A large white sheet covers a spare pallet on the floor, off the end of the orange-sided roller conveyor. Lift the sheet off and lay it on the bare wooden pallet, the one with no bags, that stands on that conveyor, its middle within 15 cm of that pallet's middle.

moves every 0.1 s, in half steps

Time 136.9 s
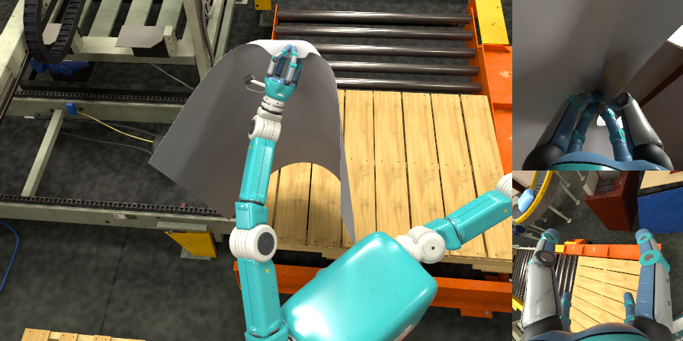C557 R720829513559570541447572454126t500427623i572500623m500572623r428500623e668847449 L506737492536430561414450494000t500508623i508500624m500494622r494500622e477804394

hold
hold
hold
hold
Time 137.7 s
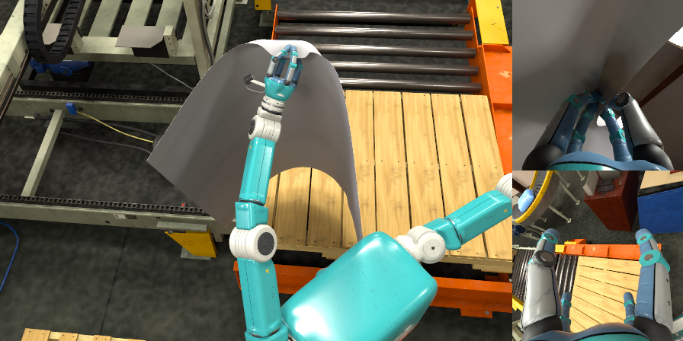C557 R720829513559570541447572454126t500427623i572500623m500572623r428500623e668847449 L506737492536430561414450494000t500508623i508500624m500494622r494500622e477804394

hold
hold
hold
hold
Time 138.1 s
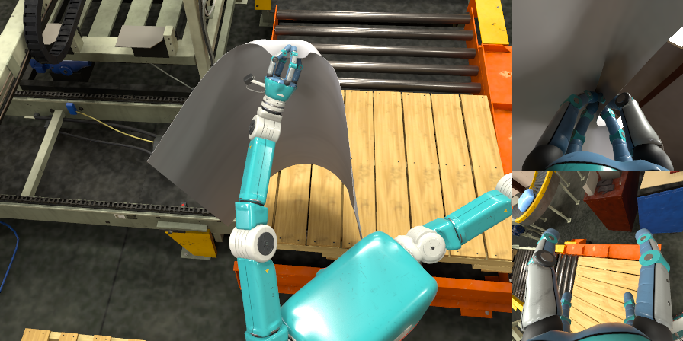C557 R720829513559570541447572454126t500427623i572500623m500572623r428500623e668847449 L506737492536430561414450494000t500508623i508500624m500494622r494500622e477804394

hold
hold
hold
hold
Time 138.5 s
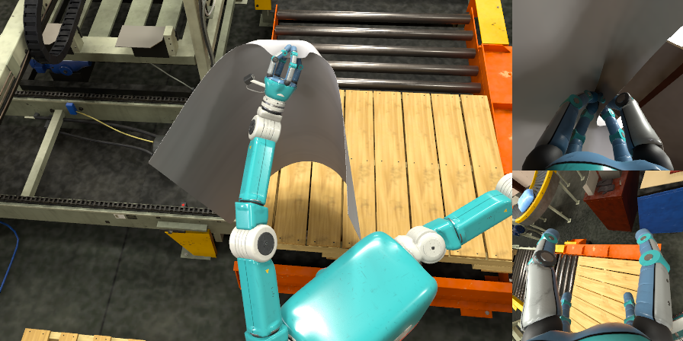C557 R720829513559570541447572454126t500427623i572500623m500572623r428500623e668847449 L506737492536430561414450494000t500508623i508500624m500494622r494500622e477804394

hold
hold
hold
hold
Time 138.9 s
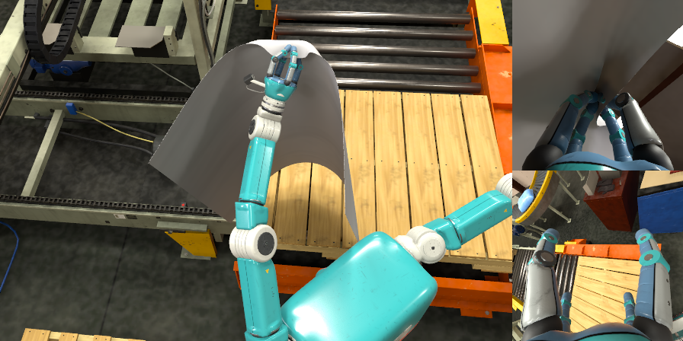C557 R720829513559570541447572454126t500427623i572500623m500572623r428500623e668847449 L506737492536430561414450494000t500508623i508500624m500494622r494500622e477804394

hold
hold
hold
hold
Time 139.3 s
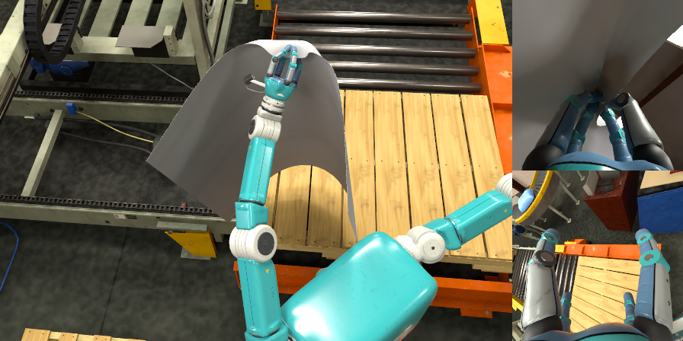C557 R720829513559570541447572454126t500427623i572500623m500572623r428500623e668847449 L506737492536430561414450494000t500508623i508500624m500494622r494500622e477804394

hold
hold
hold
hold
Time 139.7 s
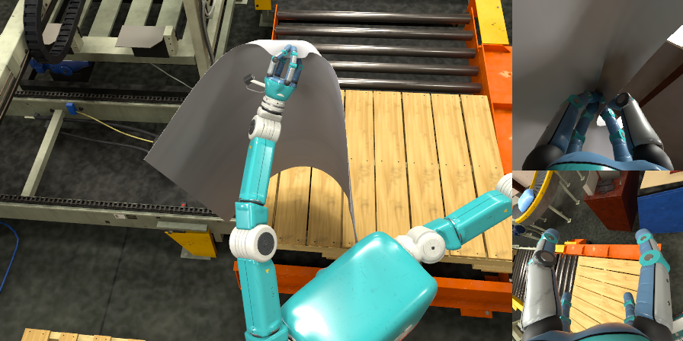C557 R720829513559570541447572454126t500427623i572500623m500572623r428500623e668847449 L506737492536430561414450494000t500508623i508500624m500494622r494500622e477804394

hold
hold
hold
hold
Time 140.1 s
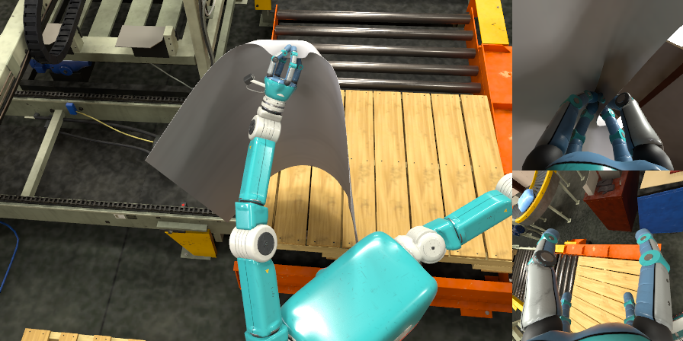C557 R720829513559570541447572454126t500427623i572500623m500572623r428500623e668847449 L506737492536430561414450494000t500508623i508500624m500494622r494500622e477804394

hold
hold
hold
hold
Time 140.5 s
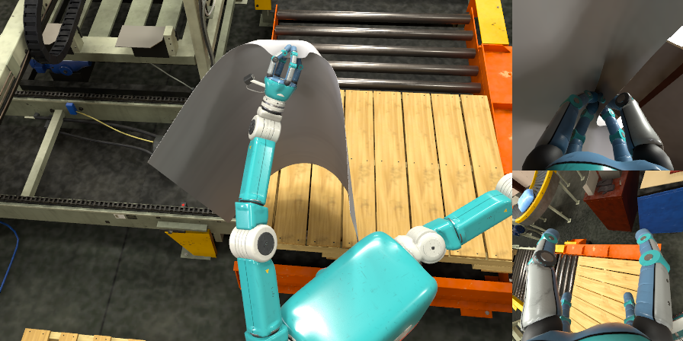C557 R720829513559570541447572454126t500427623i572500623m500572623r428500623e668847449 L506737492536430561414450494000t500508623i508500624m500494622r494500622e477804394

hold
hold
hold
hold
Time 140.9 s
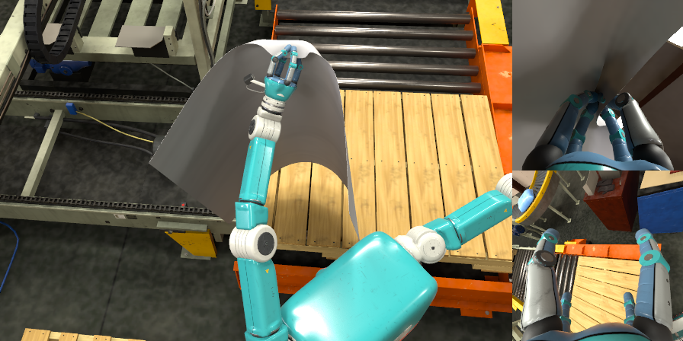C557 R720829513559570541447572454126t500427623i572500623m500572623r428500623e668847449 L506737492536430561414450494000t500508623i508500624m500494622r494500622e477804394

hold
hold
hold
hold
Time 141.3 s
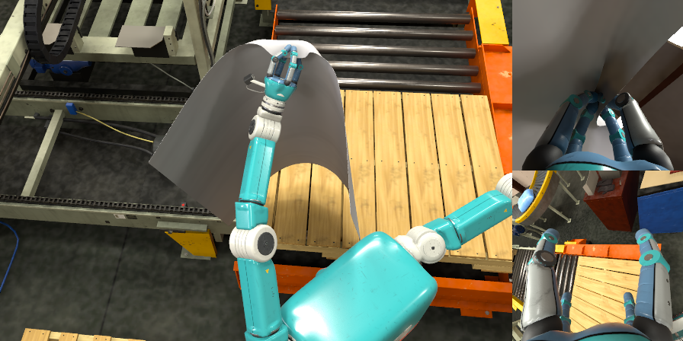C557 R720829513559570541447572454126t500427623i572500623m500572623r428500623e668847449 L506737492536430561414450494000t500508623i508500624m500494622r494500622e477804394

hold
hold
hold
hold
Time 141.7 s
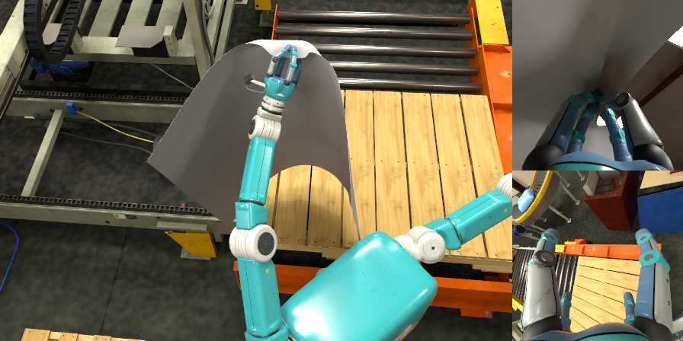C557 R720829513559570541447572454126t500427623i572500623m500572623r428500623e668847449 L506737492536430561414450494000t500508623i508500624m500494622r494500622e477804394

hold
hold
hold
hold
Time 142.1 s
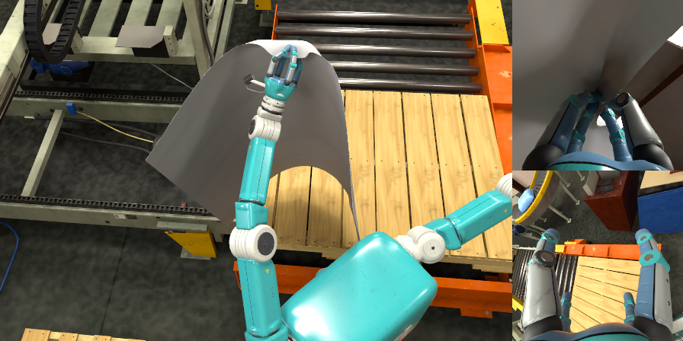C557 R720829513559570541447572454126t500427623i572500623m500572623r428500623e668847449 L506737492536430561414450494000t500508623i508500624m500494622r494500622e477804394

hold
hold
hold
hold
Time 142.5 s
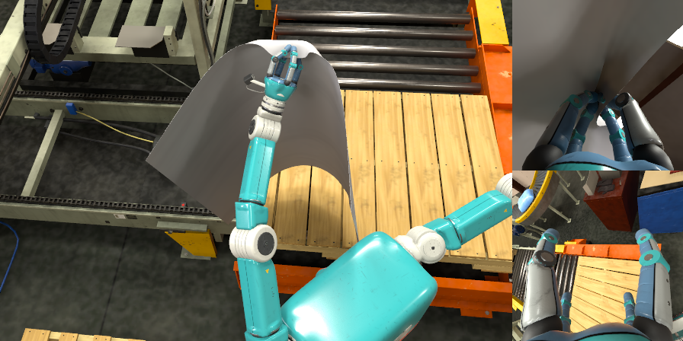C557 R720829513559570541447572454126t500427623i572500623m500572623r428500623e668847449 L506737492536430561414450494000t500508623i508500624m500494622r494500622e477804394

hold
hold
hold
hold
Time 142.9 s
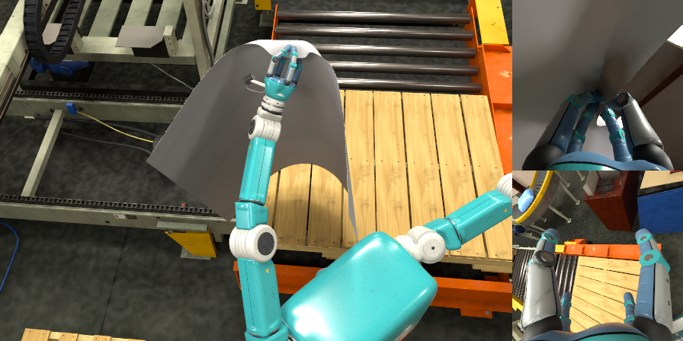C557 R720829513559570541447572454126t500427623i572500623m500572623r428500623e668847449 L506737492536430561414450494000t500508623i508500624m500494622r494500622e477804394

hold
hold
hold
hold
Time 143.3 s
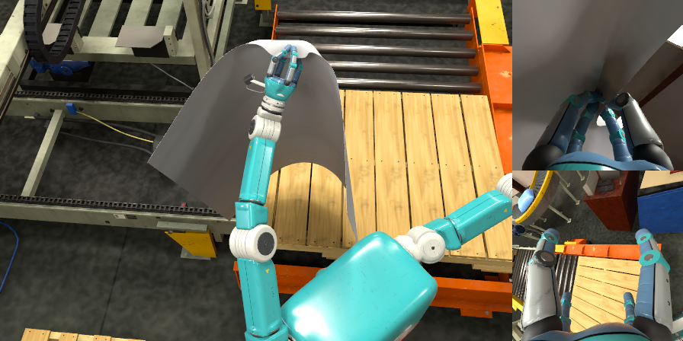C557 R720829513559570541447572454126t500427623i572500623m500572623r428500623e668847449 L506737492536430561414450494000t500508623i508500624m500494622r494500622e477804394

L498520490
L495550480500498502500e434474461
L489574469e426476450
L488588463498498502500
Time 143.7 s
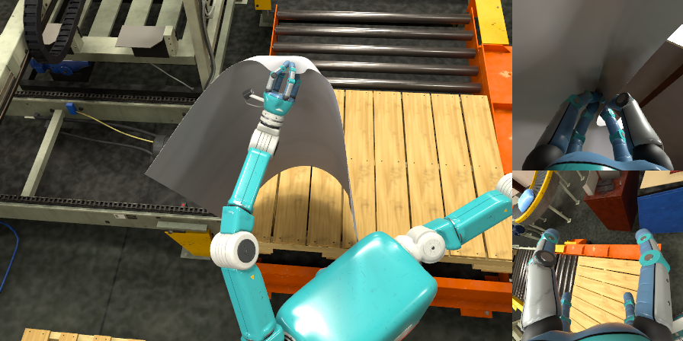C557 R719829512559570541447572454126t500427623i572500623m500572623r428500623e668847449 L504750488536431562414449493001t500508623i508500624m500494622r494500622e466800387

L488594459498498502500
L488594453498498504500
L483588445496498506500e442494451
L475580437494498506500e449492445
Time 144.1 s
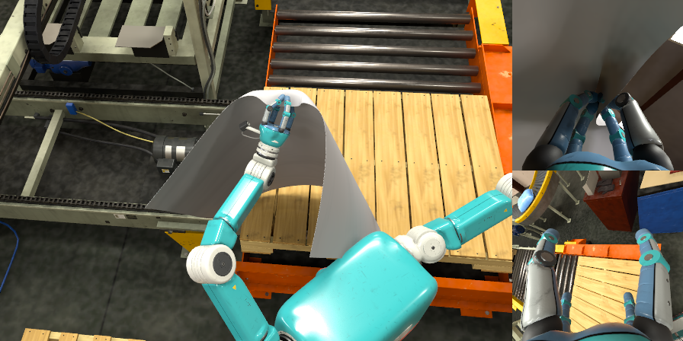C557 R720829513559570541447572454126t500427623i572500623m500572623r428500623e668847449 L500770477536434566416447493001t500508623i508500624m500494622r494500622e451799377

L471574431492498506500
L471572429492500506500
L472568427492500506500
L470566426492498506500
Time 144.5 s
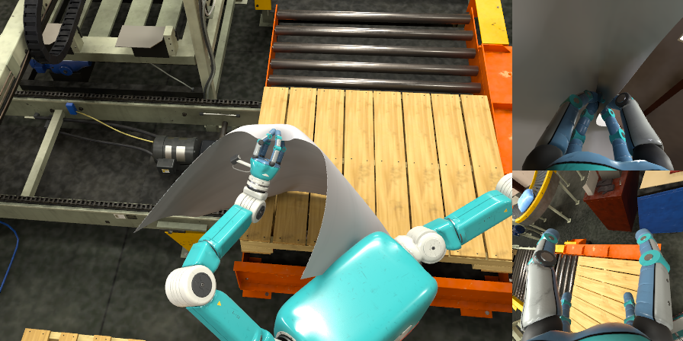C557 R720829512559570541447572454126t500427623i572500623m500572623r428500623e668847449 L494784463538439570417444496001t500508623i508500624m500494622r494500622e440799364

L471558435494498504500
L479548447496500504500
L489526469
L498504492500500502500
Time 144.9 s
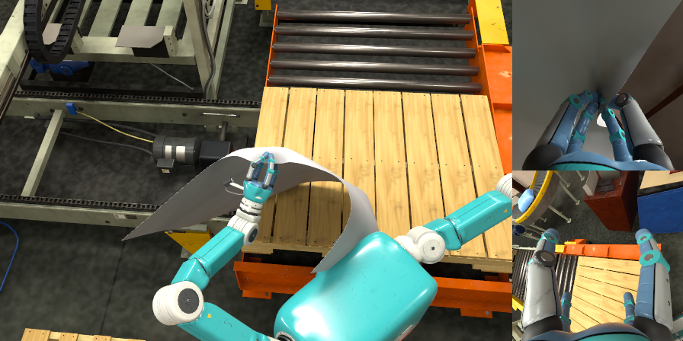C557 R720829512559570541447572454126t500427623i572500623m500572623r428500623e668847449 L489795452538443573419442497001t500508623i508500624m500494622r494500623e433801354

hold
hold
hold
hold
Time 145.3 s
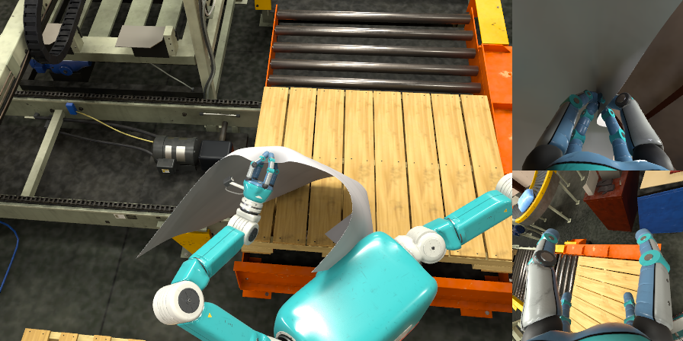C557 R720829512559570541447572454126t500427623i572500623m500572623r428500623e668847449 L489795453538444573419441497001t500508623i508500624m500494622r494500623e433801354

hold
L502496498
hold
hold
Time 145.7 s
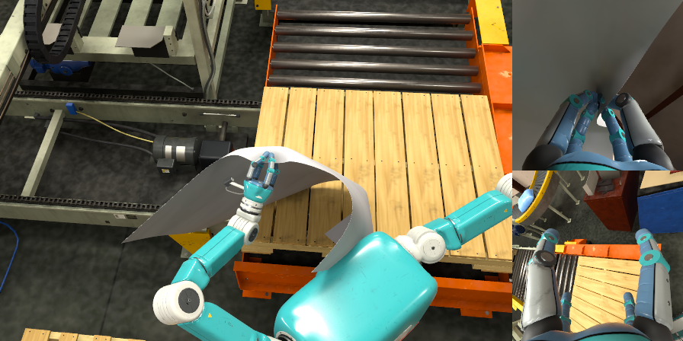C557 R720829512559570541447572454126t500427623i572500623m500572623r428500623e668847449 L489795453538444573419441497001t500508623i508500624m500494622r494500623e433801354

hold
hold
hold
hold
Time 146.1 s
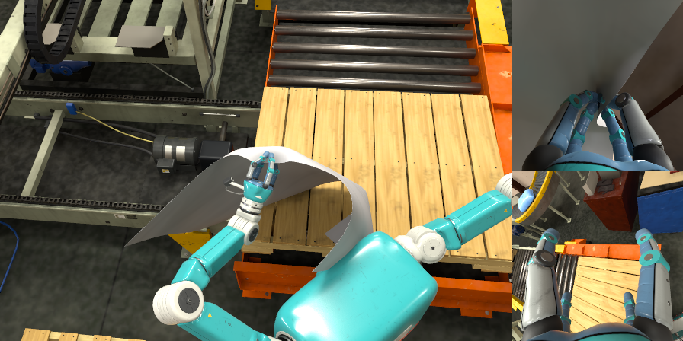C557 R720829512559570541447572454126t500427623i572500623m500572623r428500623e668847449 L489795453538444573419441497001t500508623i508500624m500494622r494500623e433801354

hold
hold
hold
hold
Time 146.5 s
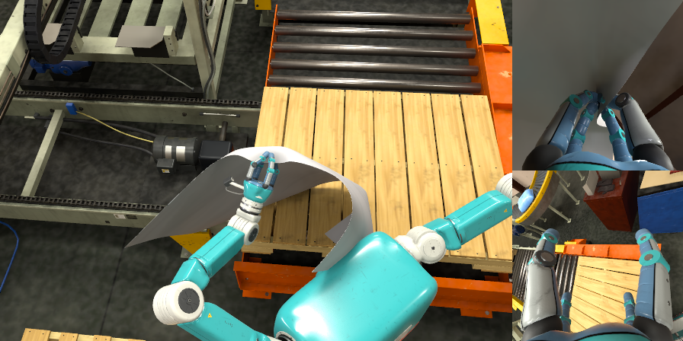C557 R720829512559570541447572454126t500427623i572500623m500572623r428500623e668847449 L489795453538444573419442497001t500508623i508500624m500494622r494500623e433801354

hold
hold
hold
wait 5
L506482508502500500500e514490507
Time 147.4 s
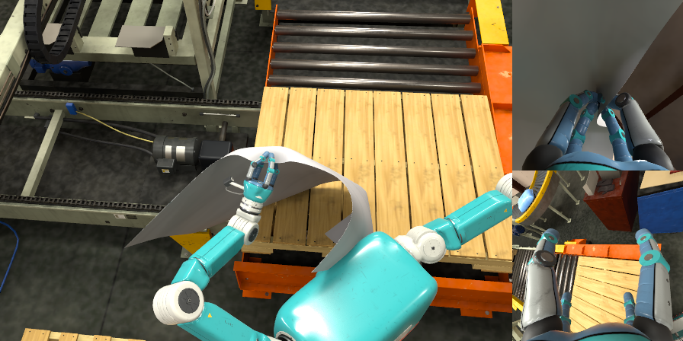C557 R720829512559570541447572454126t500427623i572500623m500572623r428500623e668847449 L489795453538444573419442497001t500508623i508500624m500494622r494500623e433801354

L513466521504500498500
L521452531504498498500
L524444539504498498500
L524438539504498498500
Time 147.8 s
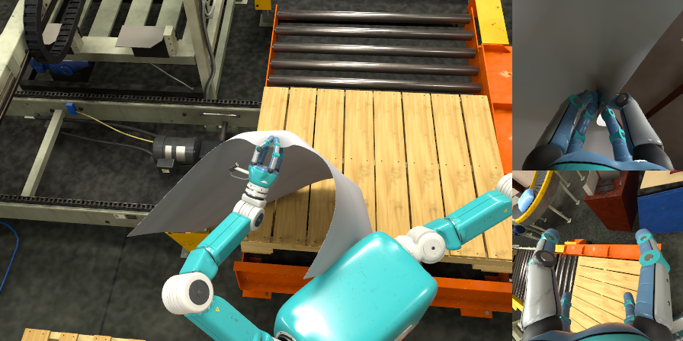C557 R720829513559570541447572454126t500427623i572500623m500572623r428500623e668847449 L493785460537441572418443495001t500508623i508500624m500494622r494500623e439797359

L522438539504498498500
L524438537506498498500
L526440539506498498500
L526440539504498498500
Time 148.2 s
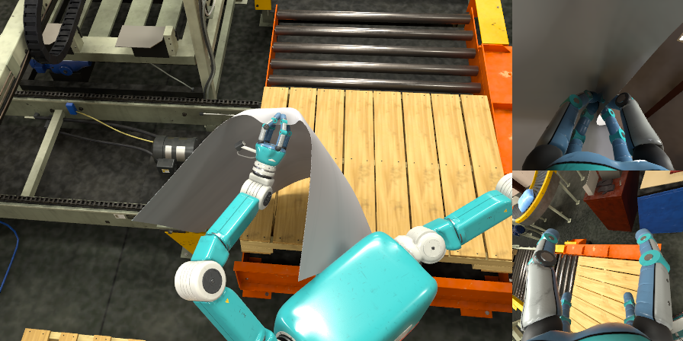C557 R720829512559570541447572454126t500427623i572500623m500572623r428500623e668847449 L499772469535439571418444492001t500508623i508500624m500494622r494500623e446795366

L524440539504498498500
L524440537506496498500
L524440537506496498500
L526438537506498498500
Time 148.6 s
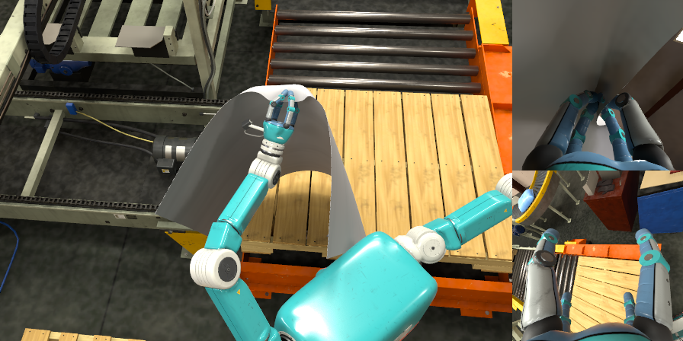C557 R720829512559570541447572454126t500427623i572500623m500572623r428500623e668847449 L504759478533436570417445489001t500508623i508500624m500494622r494500623e455794373

L528440537506498496500
L528440535506496496500
L528440535508494498500
L527442531508494498500
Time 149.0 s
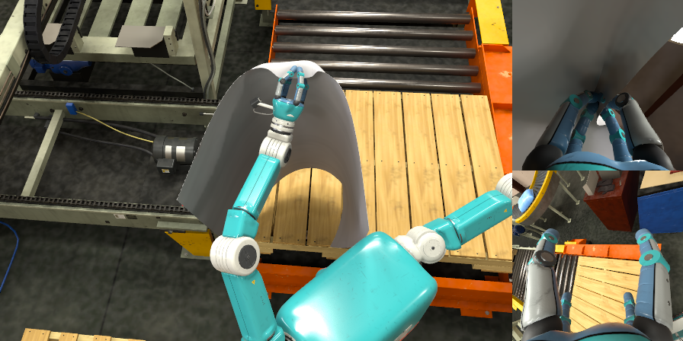C557 R720829512559570541447572454126t500427623i572500623m500572623r428500623e668847449 L510747486530433568416447485000t500508623i508500624m500494622r494500623e466796382

L525448529508496496500
L523452523508496496500
L519462519
L511470513504498498500
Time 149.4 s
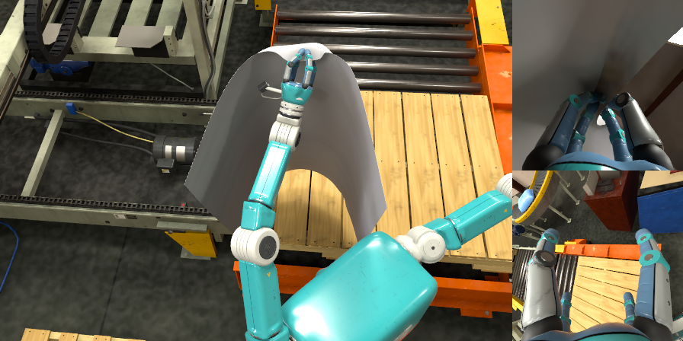C557 R720829513559570541447572454126t500427623i572500623m500572623r428500623e668847449 L515739492527430566416449481000t500508623i508500624m500495622r494500623e478800390

L508478508504498498500
hold
hold
hold
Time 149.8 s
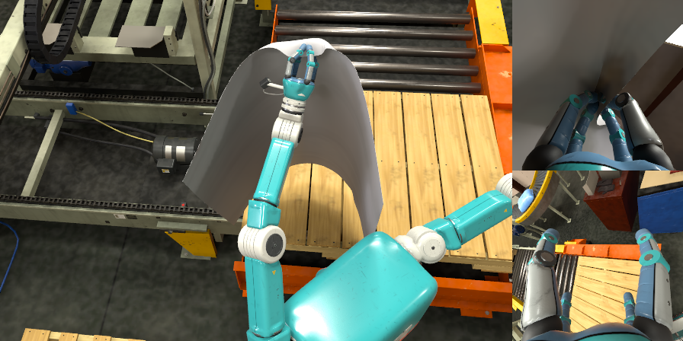C557 R720829513559570541447572454126t500427623i572500623m500572623r428500623e668847449 L515737493526430566416450480000t500508623i508500624m500495622r494500623e482802393

hold
hold
hold
hold
